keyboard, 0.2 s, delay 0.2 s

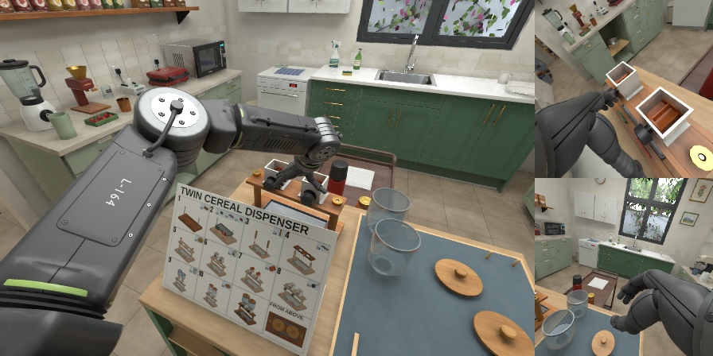R 517 202 245, -37 84 39, 48 -19 86, 26, tips 12 20 104, 20 58 105, 5 59 106, -8 34 55, -18 32 50. L 97 419 526, 31 95 2, 75 -23 -62, 81, tips 12 28 93, 18 -105 94, 3 -105 95, -11 -106 92, -25 -102 74. Base. Head 25 36. Camera 654, 0 59 81, 100 0 0

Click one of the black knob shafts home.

L> a3 r4 s10 i3 e7 j1 thumb -1 0 0 index 0 1 0 middle 0 2 1
